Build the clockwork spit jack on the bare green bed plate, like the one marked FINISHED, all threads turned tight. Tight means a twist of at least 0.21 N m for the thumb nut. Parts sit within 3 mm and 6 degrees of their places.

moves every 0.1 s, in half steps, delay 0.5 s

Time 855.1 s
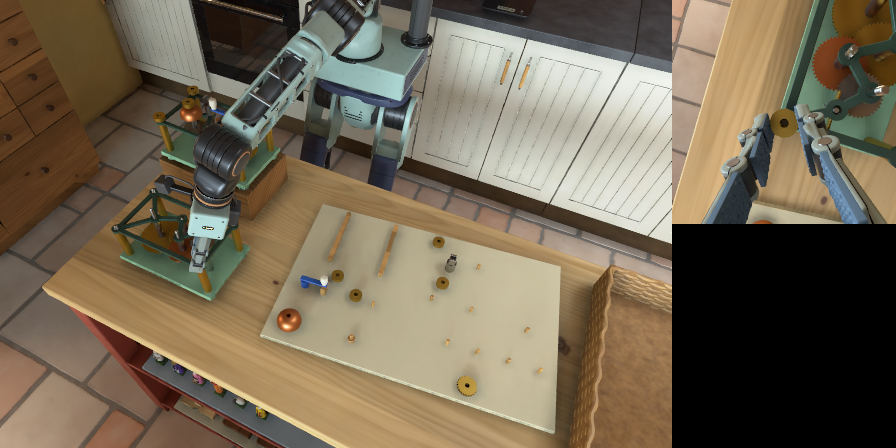C550 R436685381467594499495499600025e501607459

R497502506500394500500
R496502504500392500500
R496500502500392500500
R496500502500394500500
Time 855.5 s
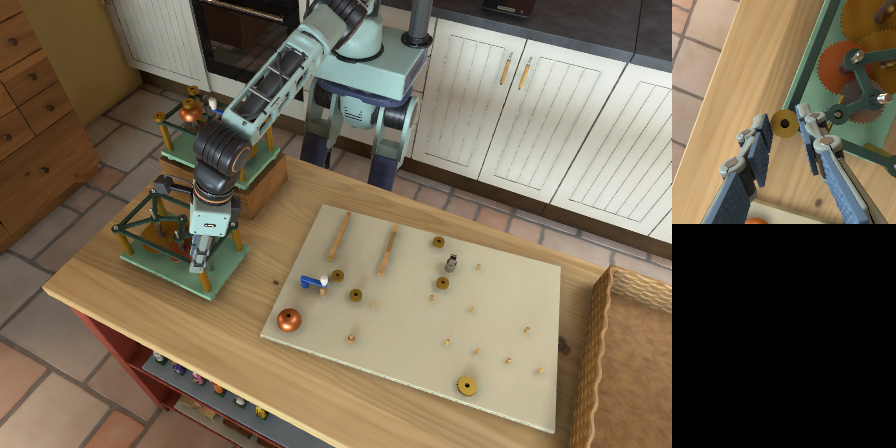C550 R436684381468594492476500597032e503602460

R496500502500394500500
R496500502500398498500
R494500501500406498500
R494502499500416500500
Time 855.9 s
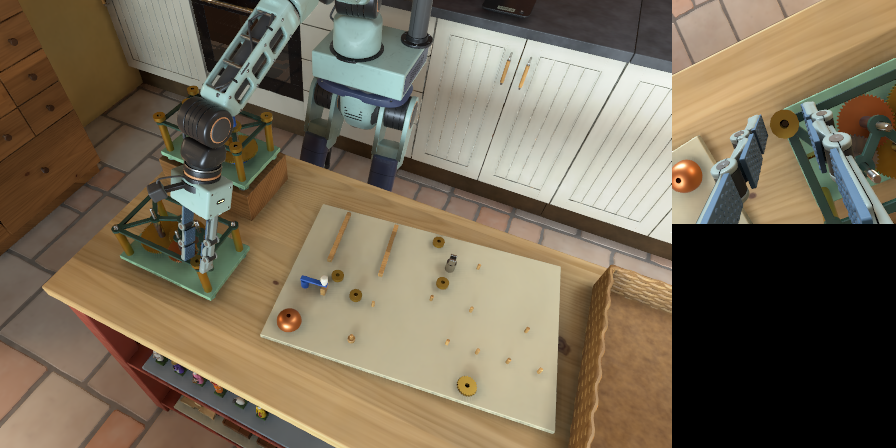C550 R436685382486594469409500541038e490584472

R498502500500448500500
R500502500500484498500
hold
R500502500
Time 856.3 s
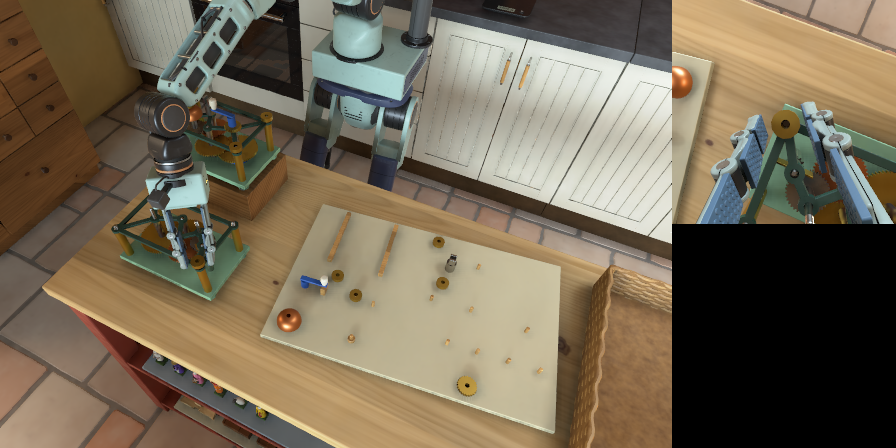C550 R435684382509594467403500475038e475589476

hold
hold
R500498500500502500477
R500500500500510500500
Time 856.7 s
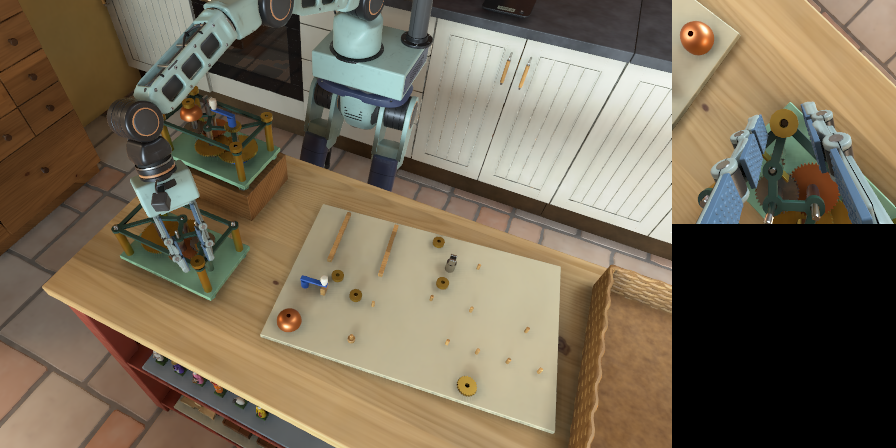C550 R435684382519594472416501445038e468602475

R502500500500546500500e529442507
R504500500500582500500
R504500498500602500500
R504500498500606500500
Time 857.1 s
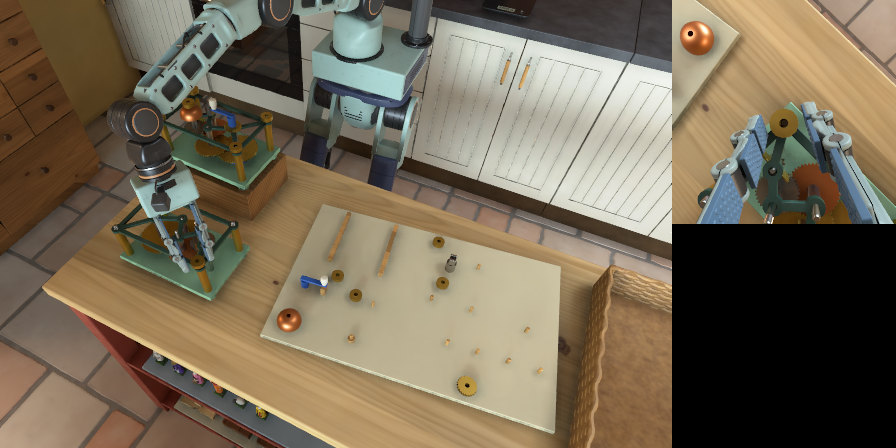C550 R435684382519594471416501446038e468602475

R504500498500608498500
R504500496500608498500
R504500496500610498500
R503498494500608498500
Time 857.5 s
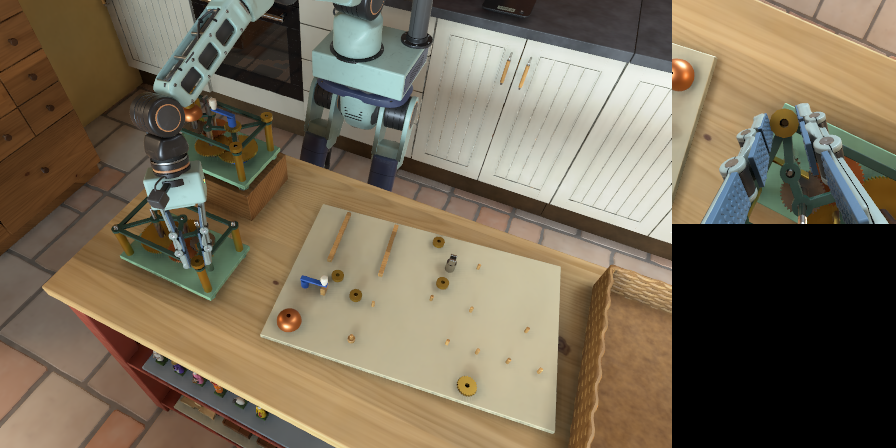C550 R435684382505594466401500487027e474591476

R503498494498602498500
R501498494498598500500
R502498496498568502500
R502498498498532502511
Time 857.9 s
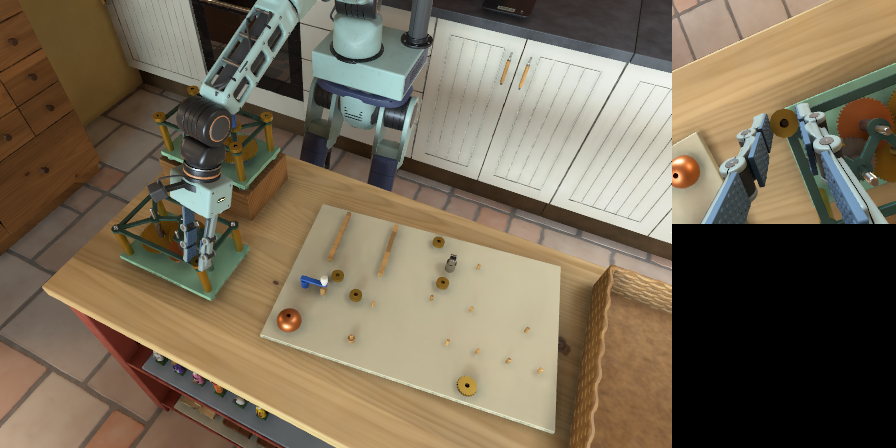C550 R436685382478594474423500564027e494585470

R500498498498502502500
R500500500498486500500
R500502502498458500500
R498500504498422500500
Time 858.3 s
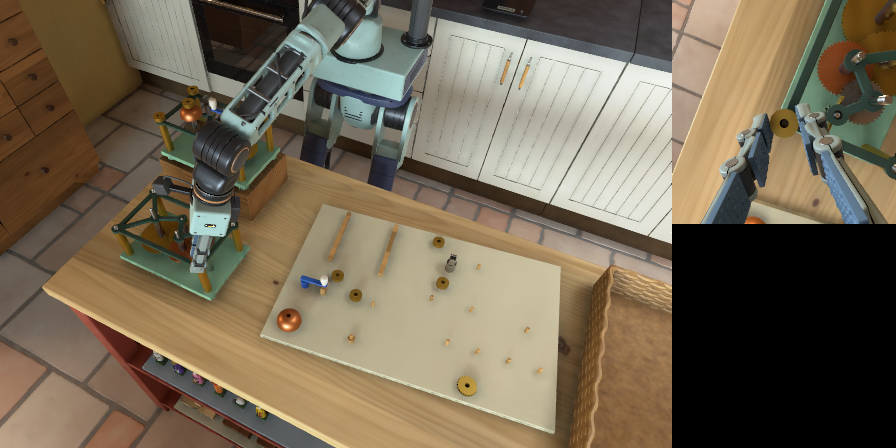C550 R436685381467594498492499600027e501605459

R499500506500400500500e488414537
R497500506500396500500
R496500502500394500500
R496498502500394500500
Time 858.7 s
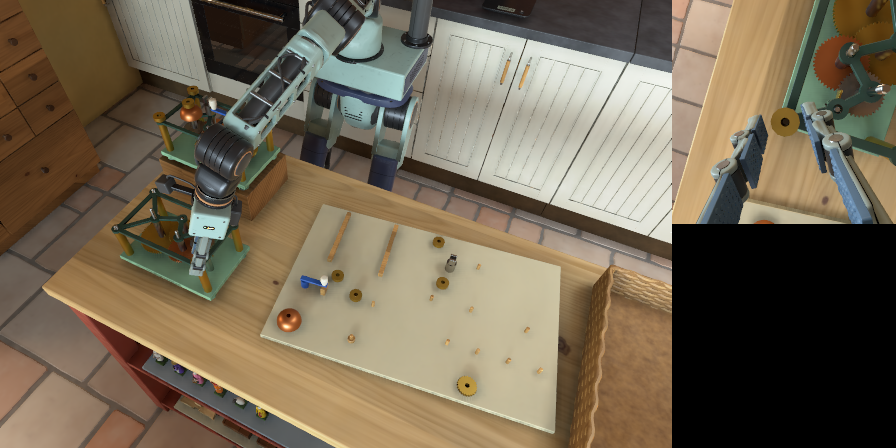C550 R436685381467594496487500599038e502605460

R494500501500392500500
R494500501500392500500
R494500499500394500500
R494500499500398498500
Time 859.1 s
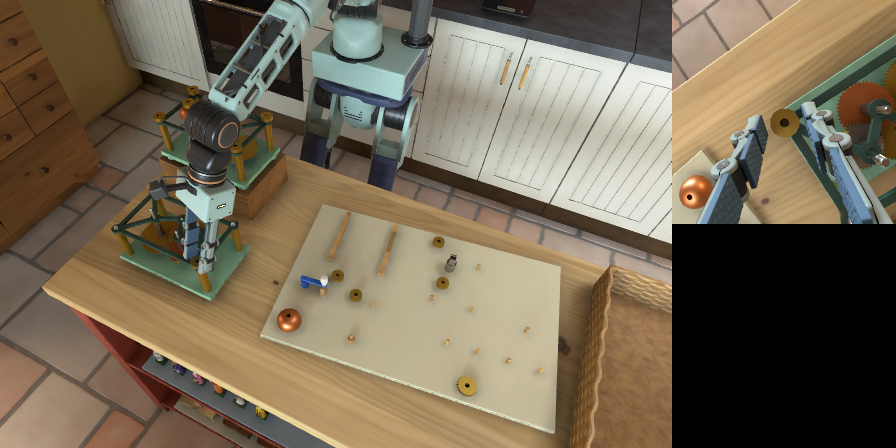C550 R436685382481594472417500556038e495585470

R496502500500422498500
R496504502500464500500
R500502502500490500477
R500500502500502500500
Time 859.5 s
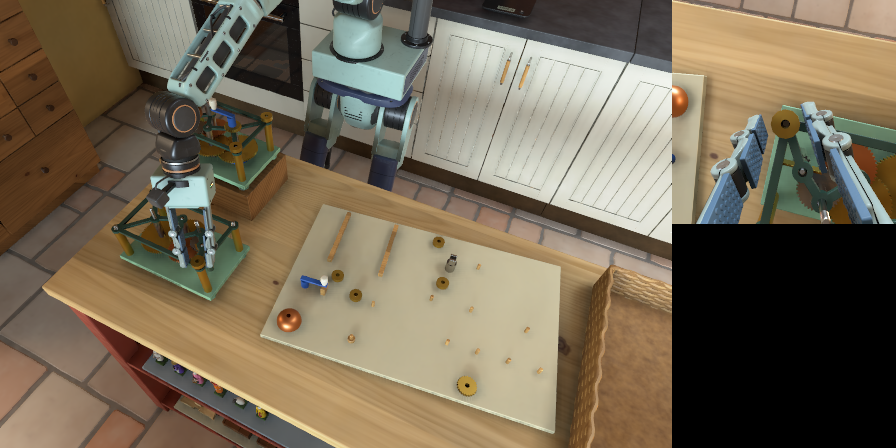C550 R435684382507594467402500479038e475590476

R500500500500522500500
R502500498500562500500
R504500498500592500500
R504500498500606500500e585430491
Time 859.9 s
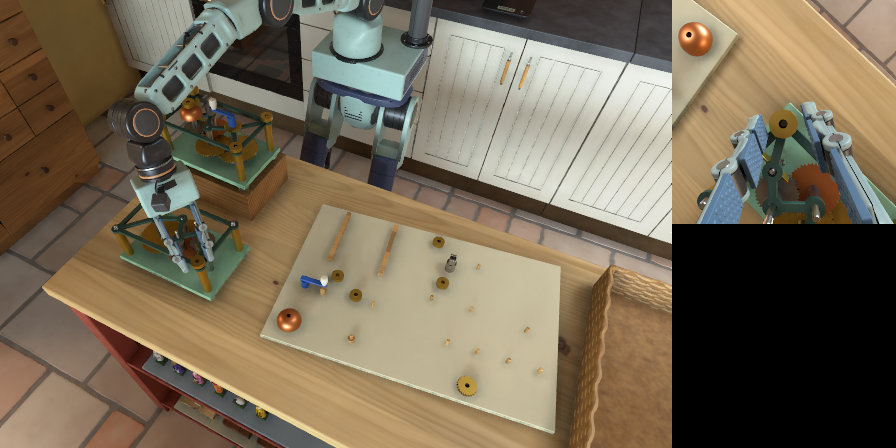C550 R435684382519594471416500446036e468602475

R504500498500608498500
R504498496500610498500
R504498496500608498500
R504498496500610498500
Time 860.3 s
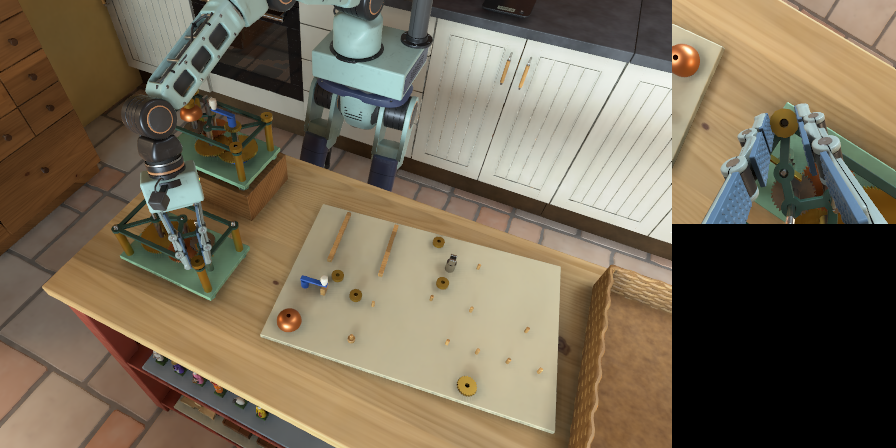C550 R435685382506594466401500484025e475589477

R503498494500606498500
R503498494498600500500
R501498494498590502500
R500498496498554502500
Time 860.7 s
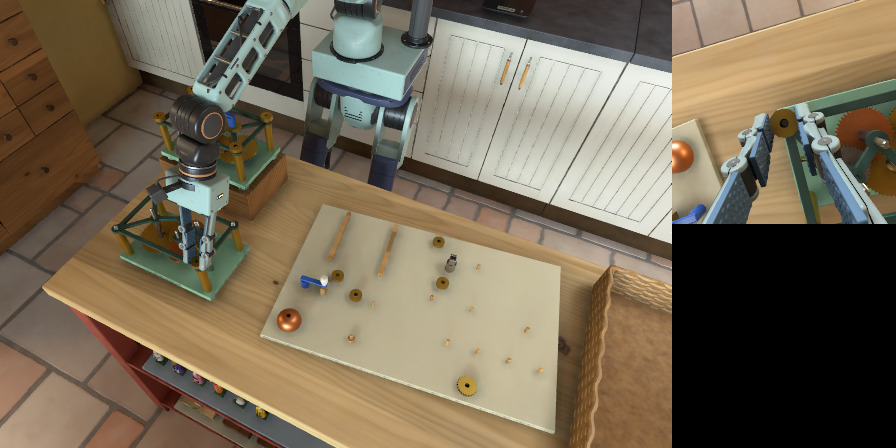C550 R436685382479594474422500563025e496586469

hold
hold
hold
R502498498498500500500
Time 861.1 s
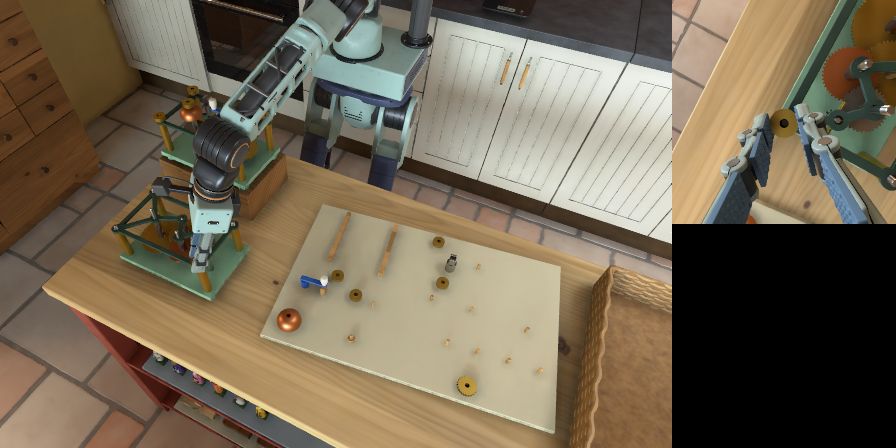C550 R436685381467594497487499599025e502604460

R502498498498498500513
R502498498498492500500
R500498500498480500500
R498500502500446500500
R497500506500412500500
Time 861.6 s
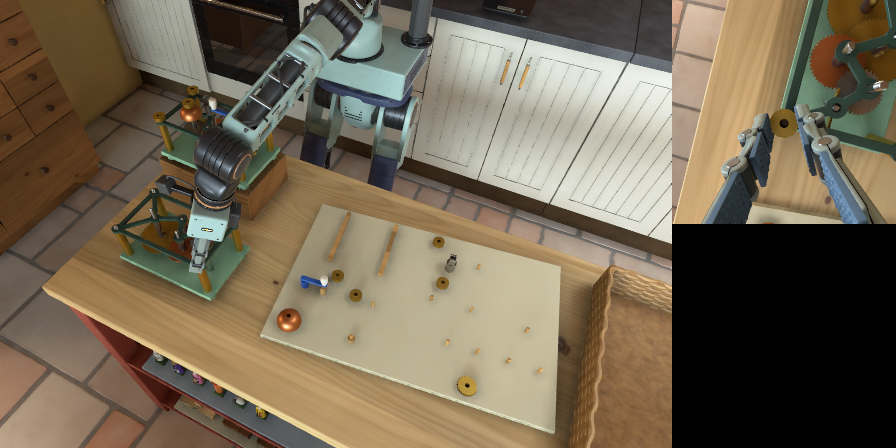C550 R436685381467594499495499600025e501607459

R497500506498396500500
R497500506500394500500
R496500504500392500500e423460544
R496500502500396500500
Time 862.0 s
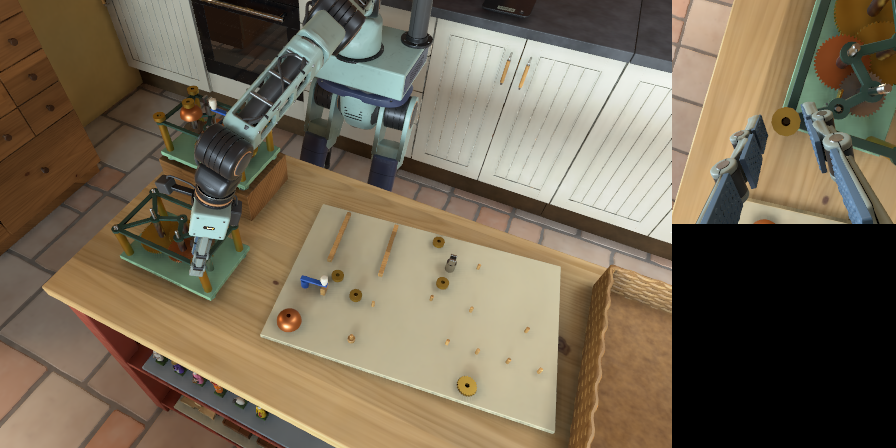C550 R436685381467594496487500599038e502603460

R496500502500392500500
R494500499500394500500
R492500499500400500500
R494502499500406498500
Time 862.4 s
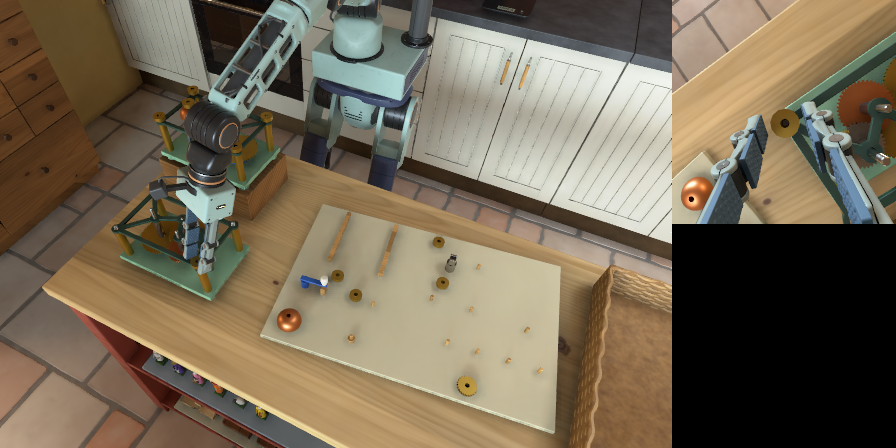C550 R436685382478594474424500565038e496586469

R496502502500436498500
R498502502500474500477
R502500500500498500500
R502500500500506500500
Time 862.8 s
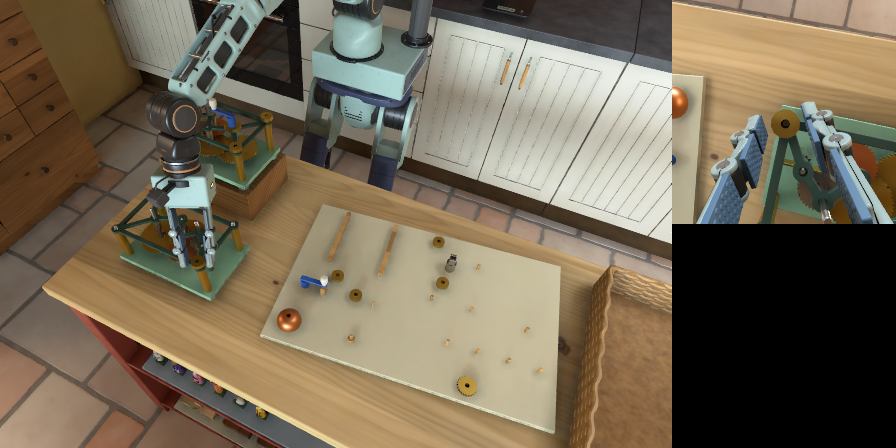C550 R435684382506594467402500481038e474592476

R500502500500538500500
R502502500500576500500
R504502500500598500500
R504502498500608498500
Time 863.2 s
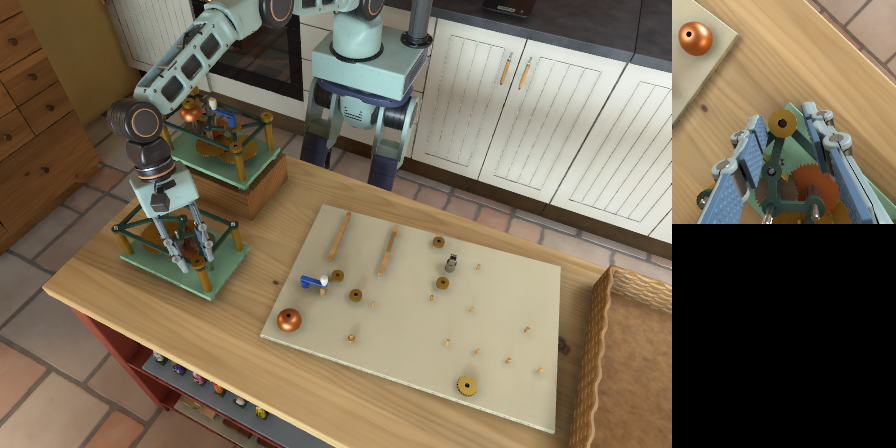C550 R434685382519594471416501446037e468602475

R504502498502608498500
R504502496502608498500
R504502496500608498500e594532452
R504500496500608498500
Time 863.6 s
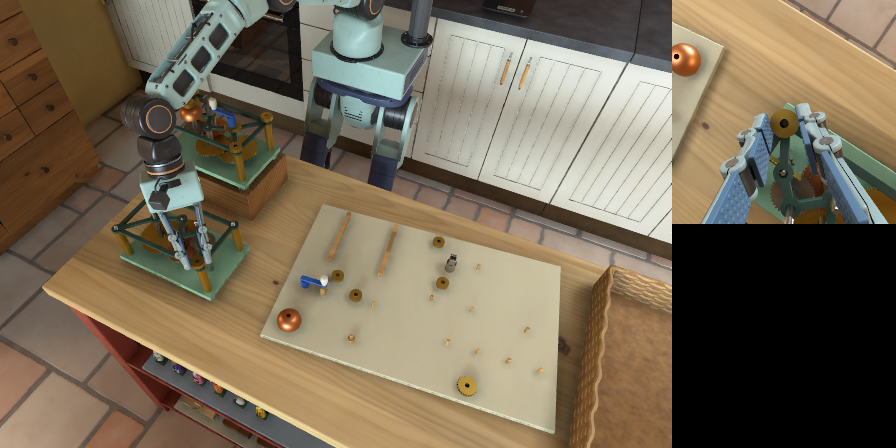C550 R435684382506594466402500482027e477587476

R503500494498606498500
R503500494498598500500
R502500496498576502500
R502500498498538502500
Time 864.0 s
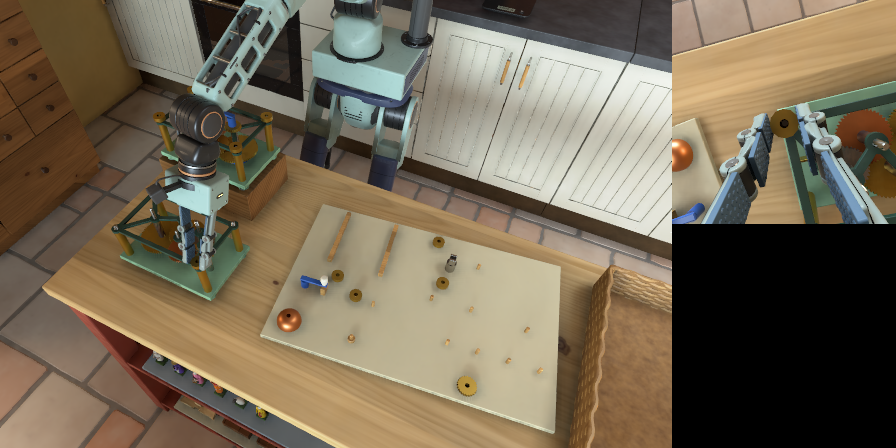C550 R436685382482594471415500552027e493584471

R502500498498506500511
R502500498498490498500
R500500500498466498500
R498500502498430500500
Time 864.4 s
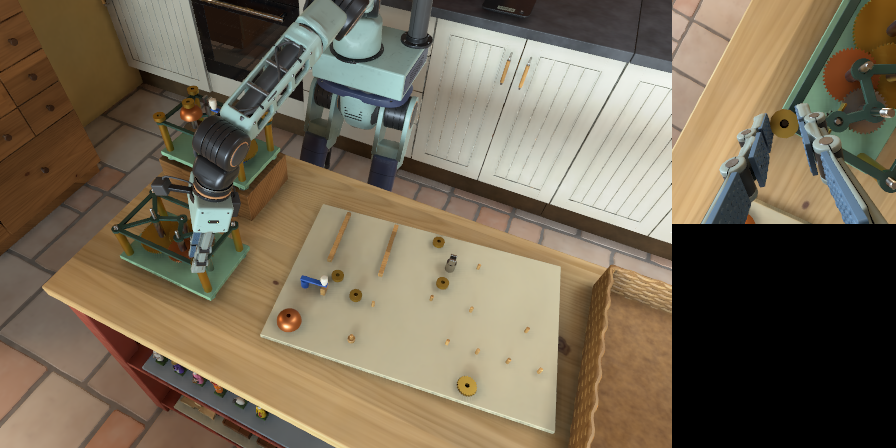C550 R436685381467594496485499599027e502605459

R497498506500404500500
R499498506500394500500
R496502504500392500500
R496502502500392500500
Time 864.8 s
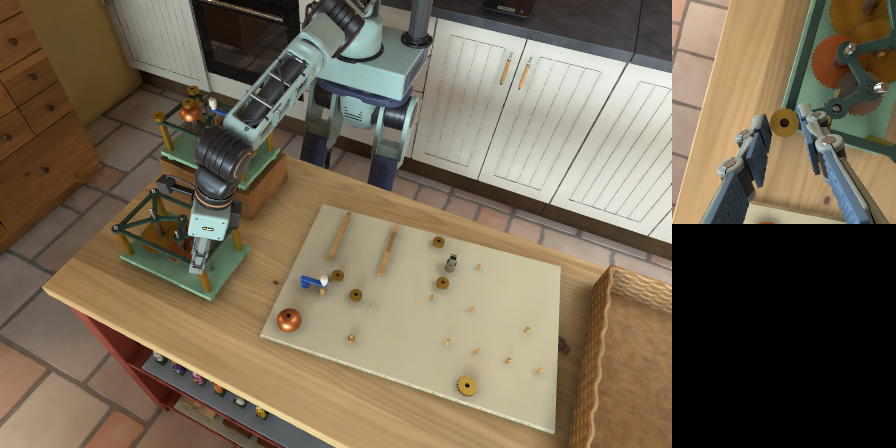C550 R436685381467594498492499600035e502605459

R496500502500394500500
R496498502500394500500
R494500501500394500500
R492502499500400498500
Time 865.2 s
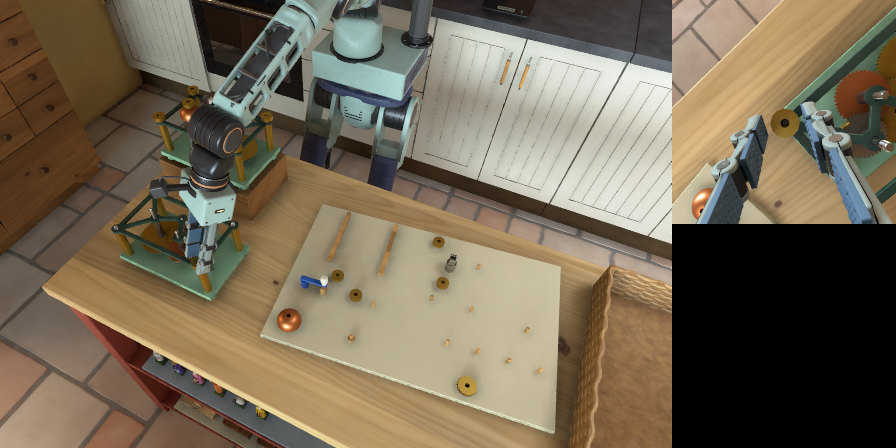C550 R436685382478594475426500567038e495586469

R494502499500416498500
R496502502500452498500
R500502502500484500500
R502500500
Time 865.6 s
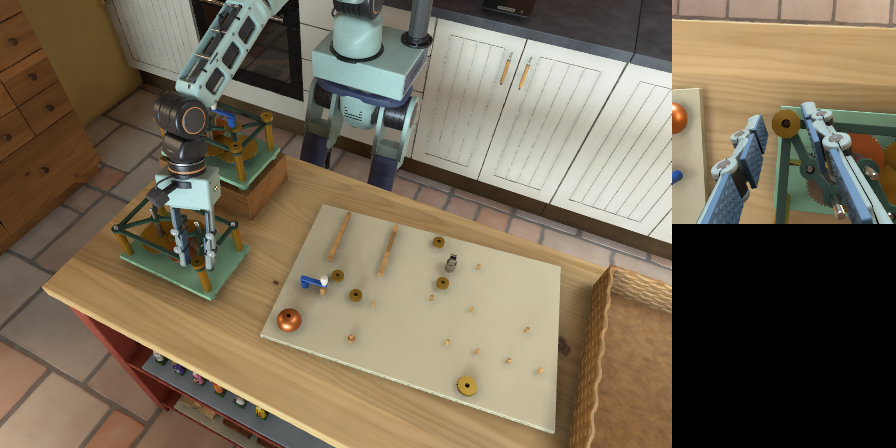C550 R436685382499594466400500503038e480586475

hold
R500500500500502500477
R500500500
R500500500500514500500
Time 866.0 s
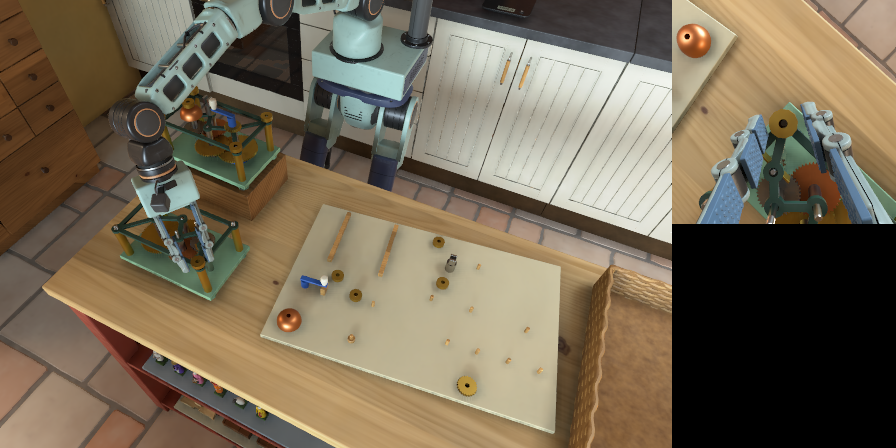C550 R434685382519594472416501446038e468602475

R502502500500550500500e531438507
R504500500500584500500
R504500498500602500500
R504500498500606498500
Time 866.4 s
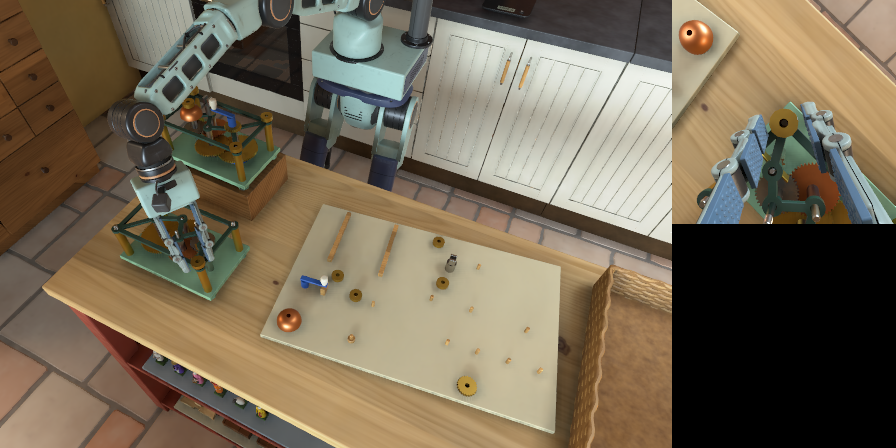C550 R435685382519594472416500446036e468602475

R504500498500610498500
R504500496500610498500
R504500496500608498500
R502500496498606498500
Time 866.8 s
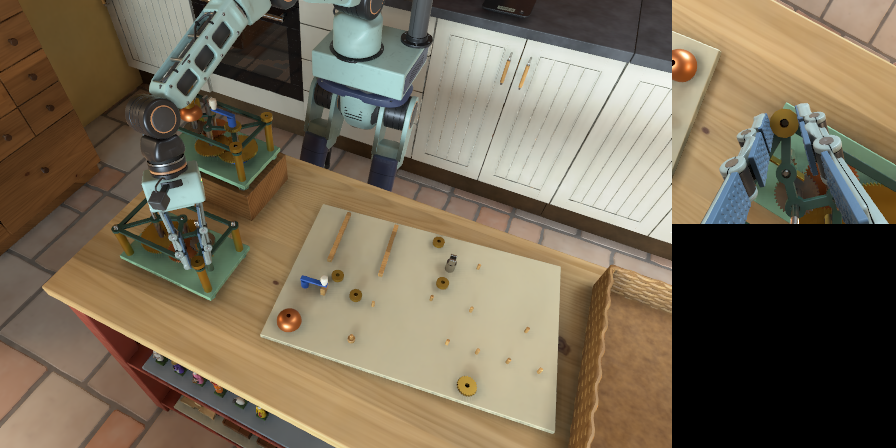C550 R435685382504594466401500488027e479587476

R503498494498602500500
R501498494498598500500
R500498496496566500500
R500498498496526502512
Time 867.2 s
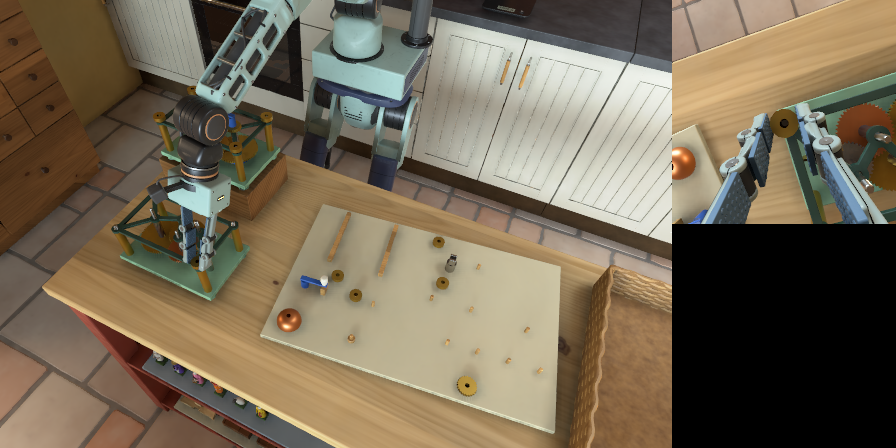C550 R436685382480594473419500558027e495585470

R500498498496498502500
R502500500498486500500
R500502500500456500500
R498502504500418500500e513420528
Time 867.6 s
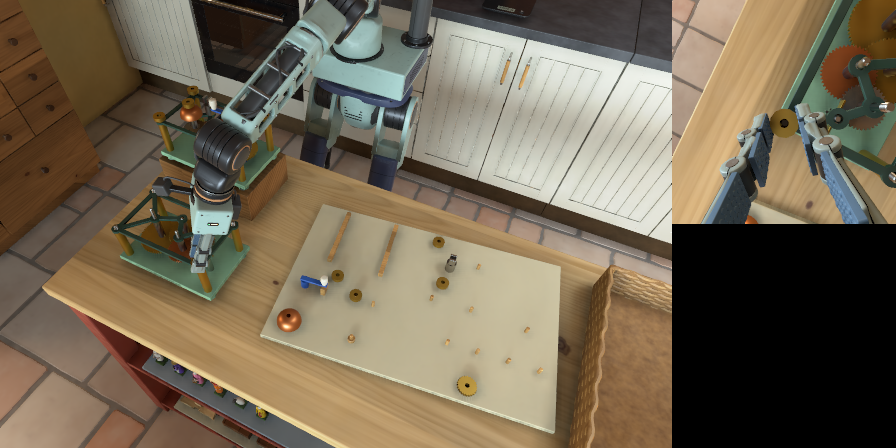C550 R436685381467594498490498599026e501606459

R497500506500400500500
R497500506500394500500
R498500502500394500500
R496500502500394500500
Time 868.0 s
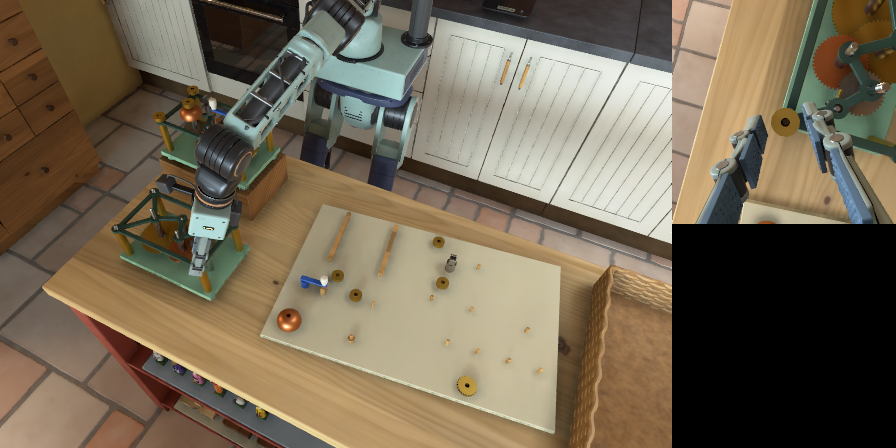C550 R436685381467594495486500599039e503600461

R494498501500394500500
R494500501500394498500
R494500499500398498500
R494502499500406500500
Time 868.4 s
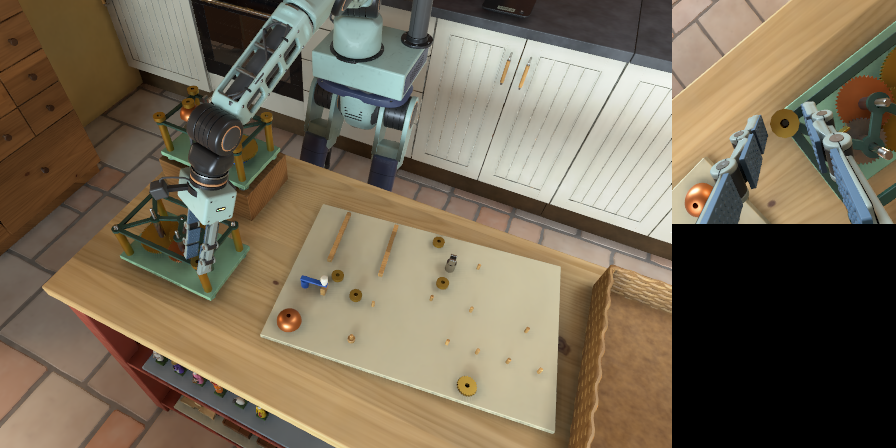C550 R436685382477594476428500570039e499587467

R496502500500424500500
R498502502500460500500
R498502502500490498477
R502500502500502498500
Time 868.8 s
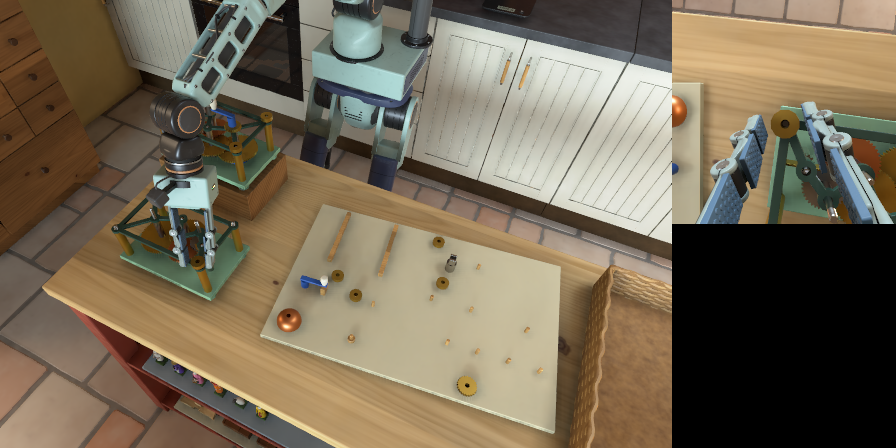C550 R436685382501594466400500497039e479587476

R500500500500520500500
R502500498500558500500
R504498500500590500500
R504498500500602500500e581428491
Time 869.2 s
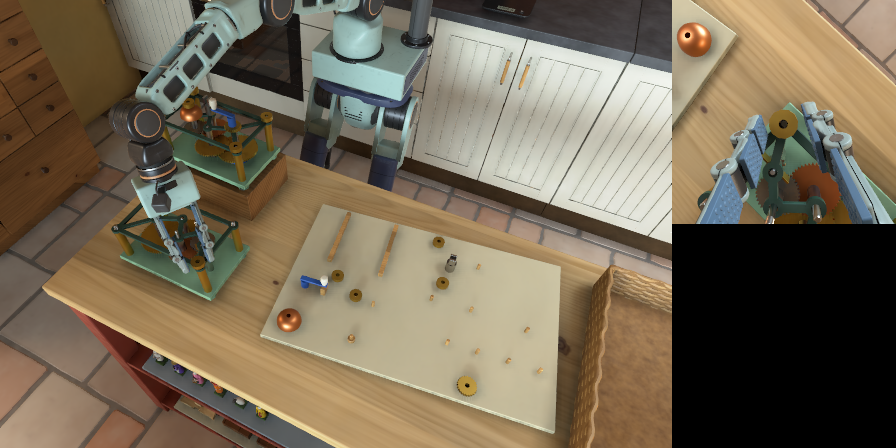C550 R435685382519594471416500446039e468602475

R504498498500606500500
R504498498500608498500
R504498496500608498500
R504498496500608498500
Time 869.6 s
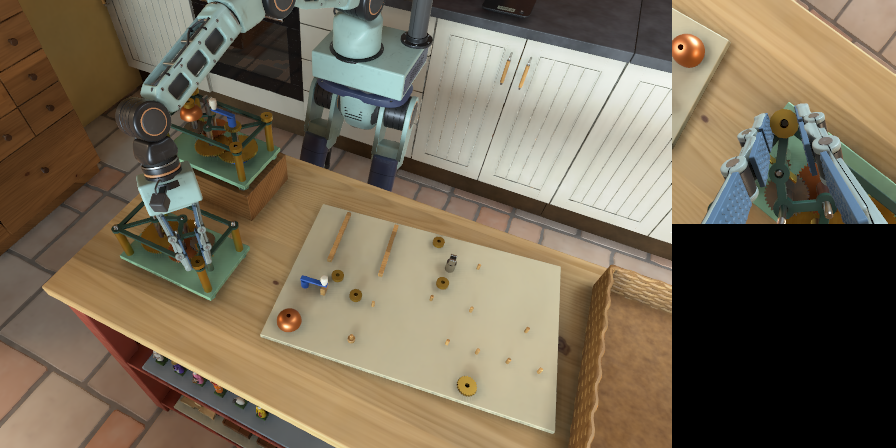C550 R435685382513594468407501464026e471595476

R504498496500608498500
R503498494498600500500
R503496494498590500500
R502496496498560502500
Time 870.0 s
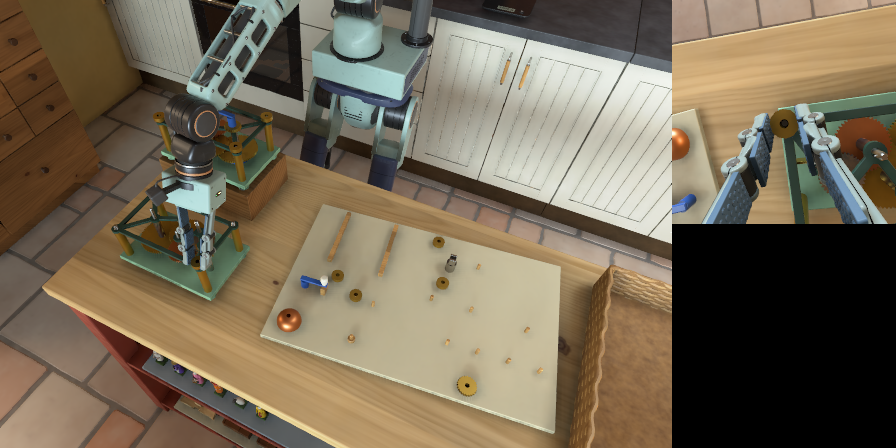C550 R436685382483594471415500552025e496586469

hold
hold
R502496498498500500500
hold
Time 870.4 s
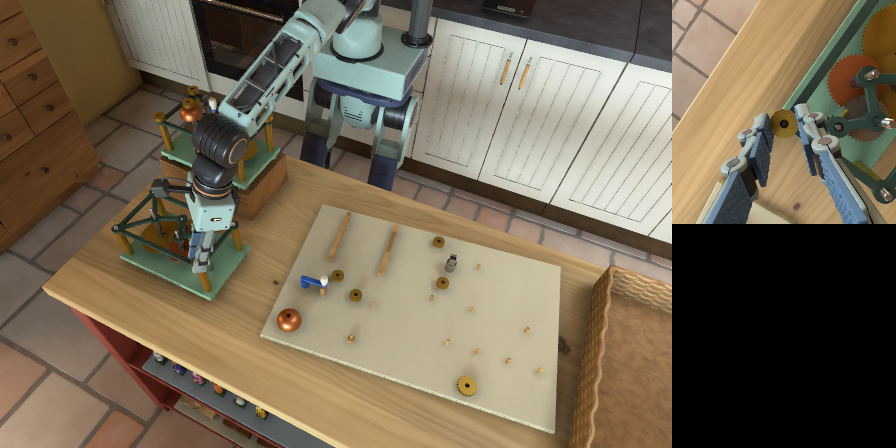C550 R436685382468594490469499595025e503598461

hold
R502498498498492500513
R502498500498478500500
R500498500498444500500
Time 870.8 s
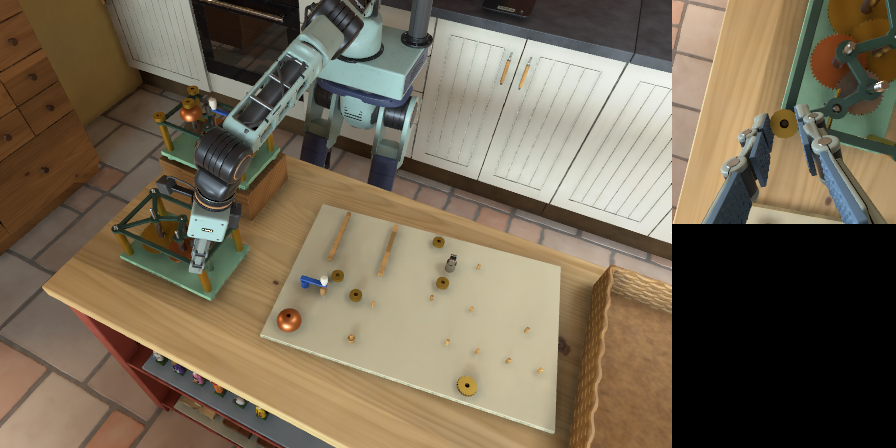C550 R436685381466594499495499600025e501606459

R497500506500412500500
R497500508500396500500
R497500506500394500500
R496500502500394500500e421464544
R496500502500392500500
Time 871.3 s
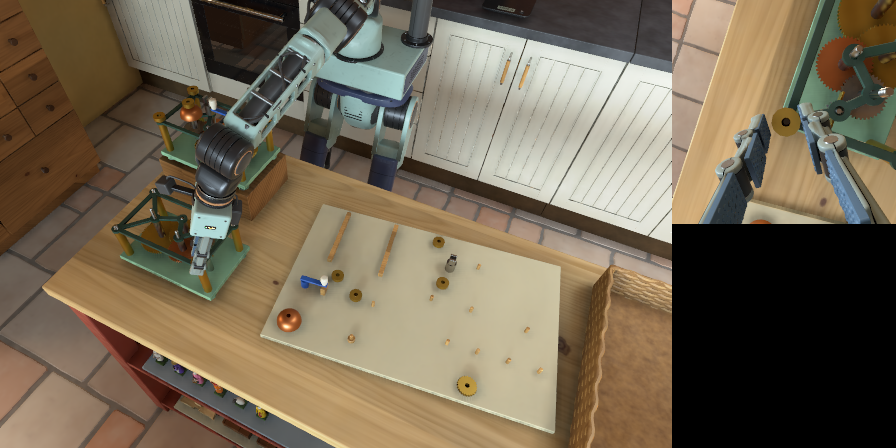C550 R436685381467594491474500597038e504599461

R496500502502392500500
R494500501502394500500
R494502501500400498500
R494502499500410498500
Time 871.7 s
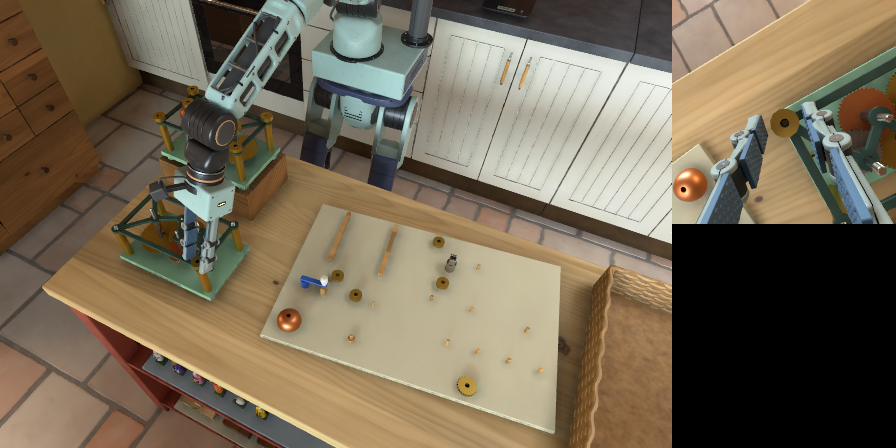C550 R436685382483594470413500549038e493584471

R496502500500436498500
R498502500500470500477
hold
R500500500498504500500
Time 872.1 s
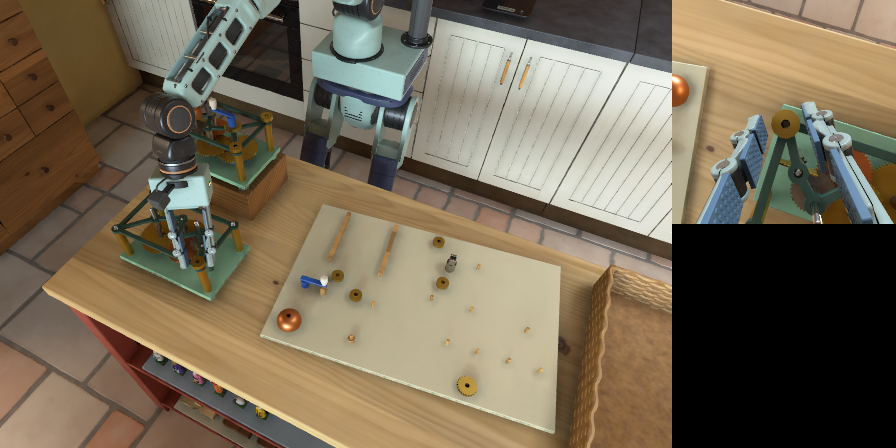C550 R435685382509594468404500472038e474592476

R500500500500532500500
R502500500500570500500
R504500500500596500500
R504500498500606498500
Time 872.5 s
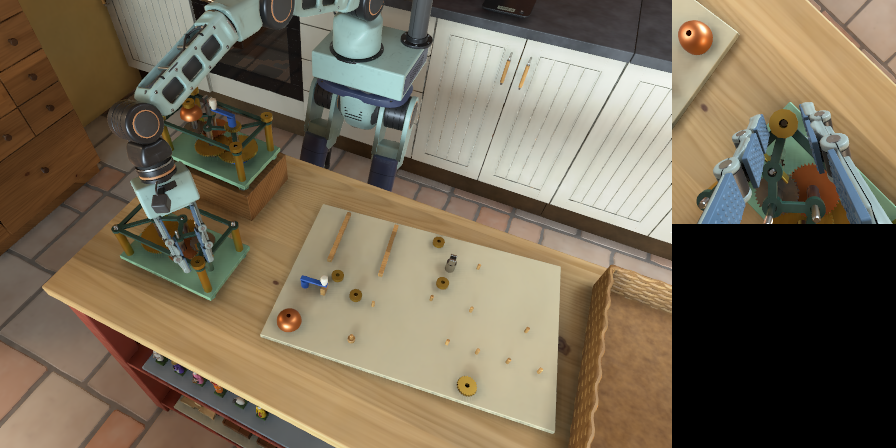C550 R435685382519594472416500445030e468602475

R504500498500608498500e596468470
R504500498500610498500
R504500496500608498500
R504500496500608498500
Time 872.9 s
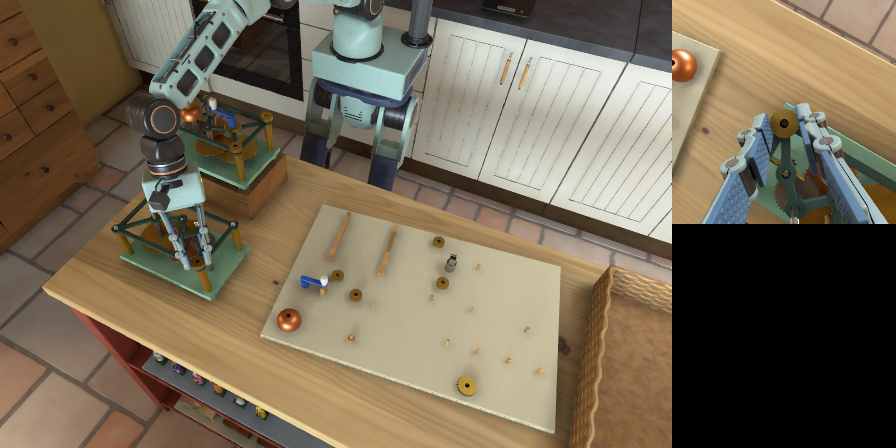C550 R435685382508594466402500479027e472593476

R503500494500604498500
R503498494498600500500
R503498494498582500500
R502498496498546502500
